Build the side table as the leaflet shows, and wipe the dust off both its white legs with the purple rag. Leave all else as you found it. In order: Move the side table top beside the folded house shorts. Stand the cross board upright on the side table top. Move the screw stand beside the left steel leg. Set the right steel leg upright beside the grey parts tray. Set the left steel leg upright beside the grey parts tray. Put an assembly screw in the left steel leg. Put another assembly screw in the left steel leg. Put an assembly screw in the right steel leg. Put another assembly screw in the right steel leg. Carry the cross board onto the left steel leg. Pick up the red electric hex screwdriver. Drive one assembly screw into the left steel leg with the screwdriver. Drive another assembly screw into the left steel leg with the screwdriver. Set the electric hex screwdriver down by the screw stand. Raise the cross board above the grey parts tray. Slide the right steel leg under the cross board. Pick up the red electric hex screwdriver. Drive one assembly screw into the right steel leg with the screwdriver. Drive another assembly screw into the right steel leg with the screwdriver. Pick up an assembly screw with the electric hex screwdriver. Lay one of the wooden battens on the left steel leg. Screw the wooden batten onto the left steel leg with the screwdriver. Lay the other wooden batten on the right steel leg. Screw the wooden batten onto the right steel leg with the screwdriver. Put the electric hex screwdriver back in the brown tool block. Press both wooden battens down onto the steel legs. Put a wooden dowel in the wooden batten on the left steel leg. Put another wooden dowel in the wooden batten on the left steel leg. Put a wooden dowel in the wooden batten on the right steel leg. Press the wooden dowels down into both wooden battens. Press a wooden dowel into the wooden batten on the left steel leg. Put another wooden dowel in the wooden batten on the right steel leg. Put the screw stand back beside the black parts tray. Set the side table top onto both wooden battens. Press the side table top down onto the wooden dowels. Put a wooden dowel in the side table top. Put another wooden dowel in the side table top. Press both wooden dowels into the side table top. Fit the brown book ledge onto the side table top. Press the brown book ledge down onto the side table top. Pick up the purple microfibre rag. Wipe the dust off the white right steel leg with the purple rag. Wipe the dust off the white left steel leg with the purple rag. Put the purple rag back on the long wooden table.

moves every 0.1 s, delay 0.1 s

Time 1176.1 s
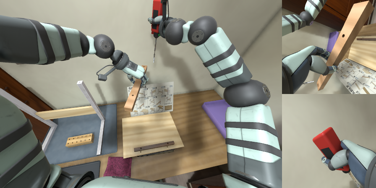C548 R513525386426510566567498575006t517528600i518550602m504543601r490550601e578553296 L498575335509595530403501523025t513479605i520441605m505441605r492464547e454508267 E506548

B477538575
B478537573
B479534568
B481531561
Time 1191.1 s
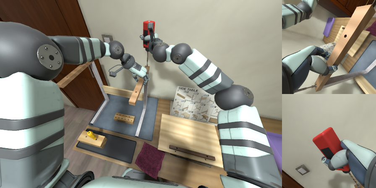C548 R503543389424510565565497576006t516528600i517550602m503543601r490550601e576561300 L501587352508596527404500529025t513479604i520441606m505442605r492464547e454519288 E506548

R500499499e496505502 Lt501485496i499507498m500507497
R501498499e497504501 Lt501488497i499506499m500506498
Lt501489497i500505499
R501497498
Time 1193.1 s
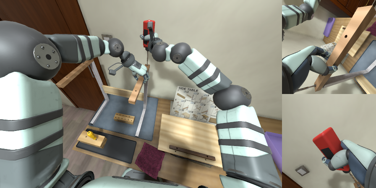C548 R503542389425509566566497575006t516528600i517550602m504543601r490551601e575561300 L501584352508596527404500529026t513479605i520441606m505441605r492463547e453519287 E506548

Lt501491498m500504498r500501501
Lt501492498
hold
Lt500489498i499505499m500505499
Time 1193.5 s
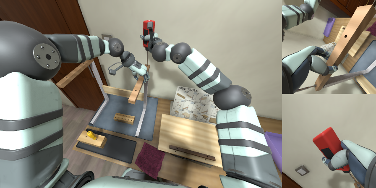C548 R503542389425509566566497575006t516528600i517550602m504543601r490551601e575561300 L501584352508596527404500529026t513480604i520441606m505441605r492464547e453519287 E506548

Lt501484496i499507498m500507498
R500500498 Lt501482495i499509498m500509497
R500502498 Lt501484495i499508498m500508497
R501504498 Lt501485496r500499499
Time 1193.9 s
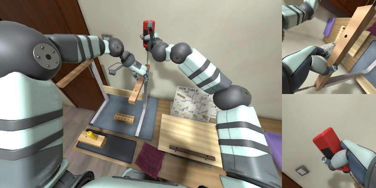C548 R503542389425509566566497575006t516528600i517550602m504543601r490551601e575562300 L501584352508596527404500529025t513479604i520441606m506441605r492464547e453519287 E506548

R501505499501500499500 Lt501486496i499507498
R500507499 Lm499507498
R500508500
R500509501 Lt501484496m499508498
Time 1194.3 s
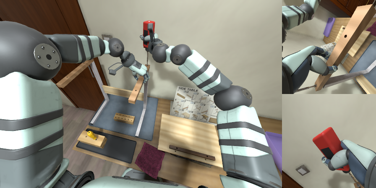C548 R503543389424509565565496576006t516528600i517550602m504543601r490551601e576562300 L502584352508596527404500529025t513479604i520441605m505441605r492463547e453519288 E506548

R500510501 Lt502482495i499508498m500509497
hold
Rt504534481i499477489m500497499 Lt502483495m500508497
R501509502 Lt502484495
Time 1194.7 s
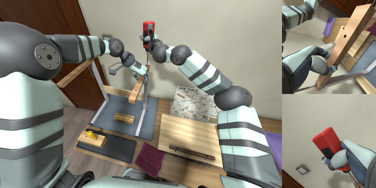C548 R503543389424509565565496576006t516528600i517550602m504543601r490551601e576562300 L502584352508596527404500529025t513479604i520441605m505441605r492463547e453519289 E506548

hold
R501509501 Lt501484496i499507499
Lt501483495i499508498
hold
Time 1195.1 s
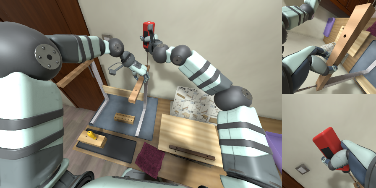C548 R503544389424510564564496577006t517528600i518550602m504543601r490550601e577562300 L502584352508596527404500529025t513479604i520441606m505441605r492463547e453519288 E506548

hold
R501507501 Lt502484496i499507499
hold
hold
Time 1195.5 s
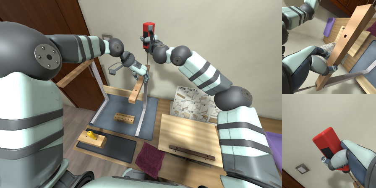C548 R503544389424510564564496577006t517528600i518550602m504543601r490550601e577562300 L502584352508596527404500529025t513479604i520441605m505441605r492463547e453519288 E506548

R501506501 Lt501486496m500507497
Lt501487497i500506499m500507498
Lt501488497m500506498
R501505500 Lt501489497
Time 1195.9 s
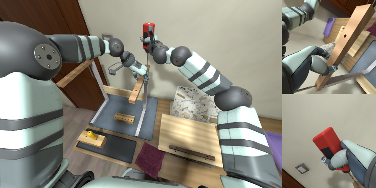C548 R503545389424510564564496577006t517528600i518549602m504543601r490550601e577563300 L502584352508596527404500529025t513479604i520441606m506441605r492463547e453519288 E506548

Lt500490498i499505499
Lm499505498
R501504500
L500500499
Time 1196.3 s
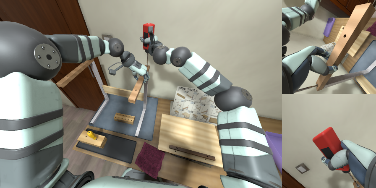C548 R503545389424510564564496577006t517528600i518549602m504543601r490550601e577563300 L502584352508596527404500529026t513480605i520441606m505441605r492463547e453519288 E506548

R501504500
hold
Lt501489497
hold
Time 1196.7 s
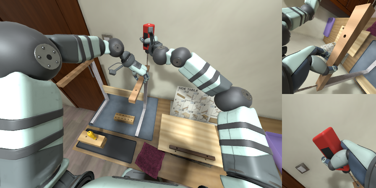C548 R503545389424509564564496577006t517528600i518549602m504543601r490550601e577563300 L501585352508596527404500529026t513479605i520441606m505441605r492463547e453519288 E506548

Lt501488497m500506498
R501503500 Lt501487497i500506499m500507498
Lt501485496i500507498
Rt502534481
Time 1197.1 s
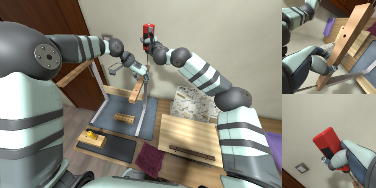C548 R503546389423510564564496577006t517528600i518549602m504543601r490550601e577563300 L502585352508596527404500529025t513479604i520441606m505441605r492463547e453519288 E506548

R501503500500503500500 Lt501486496
Lt501485496
L500500498t501484495i499508498m500508497
Lt501483495
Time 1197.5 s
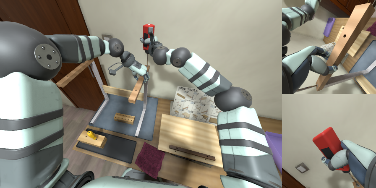C548 R503546389423510564564497577006t517528600i517549602m504543601r490550601e577563300 L502585352508596527404500529025t513479604i520441605m505441605r492463547e453519288 E506548

hold
Lt501482495m500509497
hold
hold
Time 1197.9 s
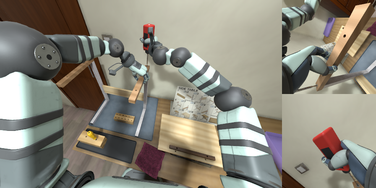C548 R503546389424510564564497576006t517528600i517550602m504543601r490550601e577563300 L501585352508596527404500529025t513479604i520441605m505441605r492463547e454519288 E506548

hold
Lt501483495m499508497
hold
hold
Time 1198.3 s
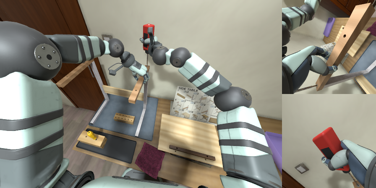C548 R503546389424510564564497577006t517528600i517549602m504543601r490550601e577563300 L501585352508596527404500529025t513479604i520441605m505441605r492463547e454519288 E506548

hold
R501504500
hold
R501505499
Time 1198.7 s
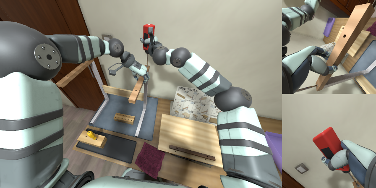C548 R503546389424509564565497576006t517528600i517550602m504543601r490550601e577563300 L501585352508596527404500529025t513479604i520441605m505441605r492463547e454519288 E506548

hold
R501505500
hold
L500500499
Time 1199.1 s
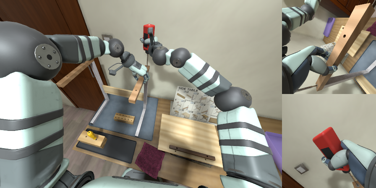C548 R503546389424509565565497576006t517528600i517550602m504543601r490550601e577563300 L502585352508596527404500529025t513479604i520441605m505441605r492463547e454519288 E506548

hold
R500506500
R501506500
hold
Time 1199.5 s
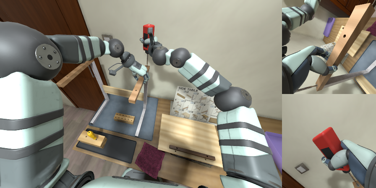C548 R503546389424509564564497577006t517528600i518549602m504543601r490550601e577563300 L501585352508596527404500529025t513479604i520441605m505441605r492463547e454519288 E506548

L500500498
hold
R502506500
R501506500
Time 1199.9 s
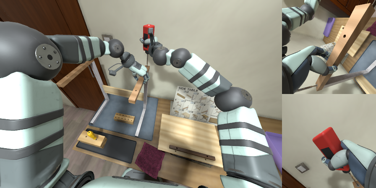C548 R503546389423509563563497577006t517528600i518549602m504543601r490550601e578564300 L501585352508596527404500529025t513479604i520441605m505441605r492463547e454519288 E506548

hold
R501506500
L500500499
hold
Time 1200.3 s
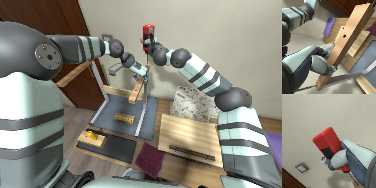C548 R503546389423509563563497577006t517528600i518549602m504543601r490550601e578564300 L501585352508596527404500529025t513479604i520441605m505441605r492463547e454519288 E506548

R502506501
R502506501
hold
R501507500 L500500498
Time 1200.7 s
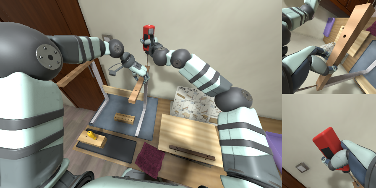C548 R503547389423509563563497577006t517528600i518549602m504543601r490550601e578564300 L501586352508596527404500529025t513479604i520441605m505441605r492463547e454520288 E506548

hold
hold
hold
hold
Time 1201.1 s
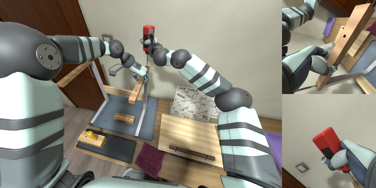C548 R503547389423509563563497577006t517528600i518549602m504543601r490550601e578564300 L501586352508596527404500529025t513479604i520441605m505441605r492463547e454519288 E506548

hold
R502506501
hold
Rt502535481i499479490m500496498
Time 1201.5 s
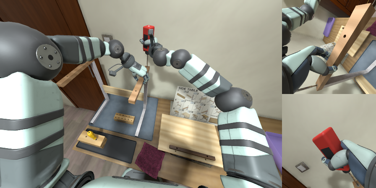C548 R502547388422510562562496578006t517527600i518549602m504543601r490550601e578564300 L501586352508596527404500529025t513479604i520441605m505441605r492463547e454519288 E506548

hold
hold
hold
hold
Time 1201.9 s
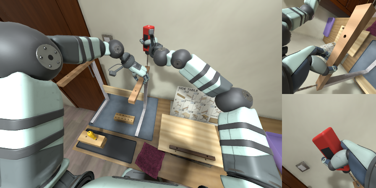C548 R503547388422509562562497578006t516527600i517549602m504542601r490550601e578564300 L501586352508596527404500529025t513479604i520441605m505441605r492463547e454519288 E506548

hold
R503507500
Lt503483495
hold
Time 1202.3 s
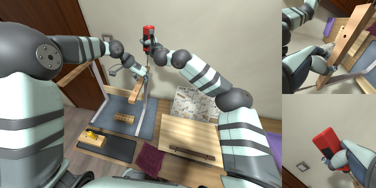C548 R503547388422509562562497578006t516527600i517549602m504542601r490550601e579564300 L501586352508596527404500529025t513479604i520441605m505441605r492463547e454519288 E506548

hold
hold
hold
R502508501
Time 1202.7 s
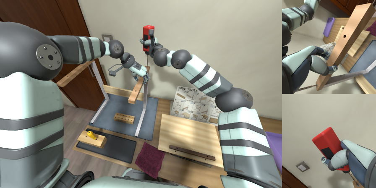C548 R503547388422509562562496578006t516527600i517549602m504542601r490550601e579564300 L501586352508596527404500529025t513479604i520441605m505441605r492463547e454519288 E506548

hold
hold
R503504501
R503501501
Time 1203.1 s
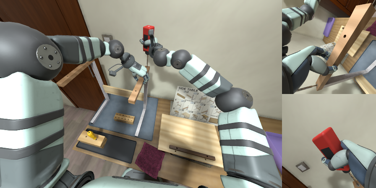C548 R503547388422509562562496578006t516527600i517549602m504542601r490550601e578564300 L501586352508596527404500529025t513479604i520441605m505441605r492463547e454519288 E506548

R502497501
R502493500
R503490499
R502487497
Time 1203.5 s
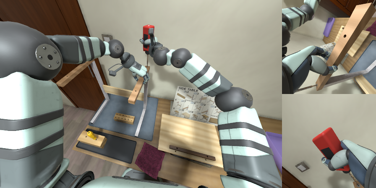C548 R503547389423510562563497578006t516527600i517549602m504542601r490550601e578563299 L501586351508596527404500529025t513479604i520441605m505441605r492463547e454519287 E506548

R500487496 L500499497500499500500
R499492497
R500494498
hold
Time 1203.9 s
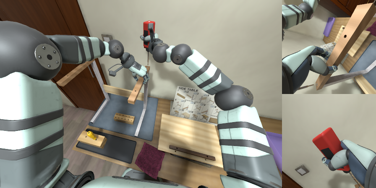C548 R503543389425509565565497576006t515527600i517549602m504543601r490550601e576561299 L501586351508596527404500528025t513479604i520441605m505441605r492463547e454519287 E506548

hold
hold
hold
hold
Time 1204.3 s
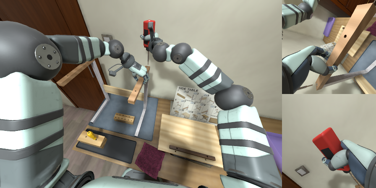C548 R503542389425509566566496575006t515527600i517549602m504543601r490550601e576561299 L501586351508596527404500529025t513479604i520441605m505441605r492463547e454519287 E506548

hold
hold
R500498498
hold
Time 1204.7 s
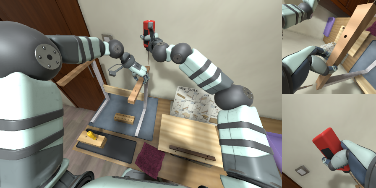C548 R503542389425509566566496575006t515527600i517549602m504543601r490550601e576561299 L501586351508596527404500529025t513479604i520442605m505441605r492463547e454519287 E506548

Rt504535480
R500497497 Lt501490498i499505499m500505499
R500495497 Lt500499500i500501500m500501500
R500491497 Lt500501500i500499500m500499500
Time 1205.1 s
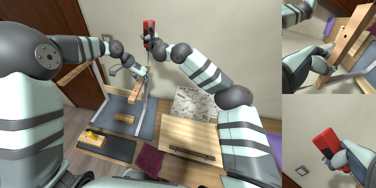C548 R503541389425509566566496575006t515528600i517549602m504543601r490550601e576560299 L501586351508596527404500529026t513480604i520441605m505441605r492463547e454519287 E506548

R500486495499500500500
R503485491 Lt500500499i500499500m500499500
R507488484 Lt500501500i500499500m500499500
R512492478 Lt500504500i500495500m500495500
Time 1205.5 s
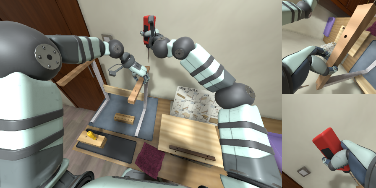C548 R504537387425510566566497575006t515528600i517549602m504543601r490550601e577558298 L501586351508596527404500528029t513481604i520440606m505439605r492463547e454519287 E506548

R514495475e516506495 Lt500508500i500492500m500491500r500501504
R514497475 L501498498t500510500i500490500m500489500
R514498476 L500496499t500508500m500493500r500501504
R513498476 L499490498m500497500r500501504
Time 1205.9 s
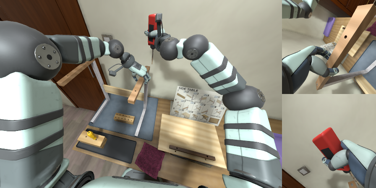C548 R509535378425509566566497575006t515528600i517549602m504543601r490550601e582560297 L501586352508596527404500528044t513488604i520432606m505431605r492464549e454519287 E506548

R512498477 L499480498r500501504
R509497480 L498472497r500501504
R506497487 L496470497500500499500
R502498493 L487472495498499497500
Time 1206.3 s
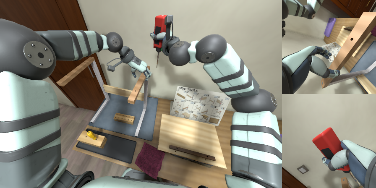C548 R515535368425509566566497575006t515528600i517549602m504543601r490550601e588560294 L501576351508596527404500528052t513493604i520429606m505428605r492466555e450518286 E506548

Rt505535480 L471480492496496493500
L456487489494494490500
L446491486492493488500
L442494484491493487500
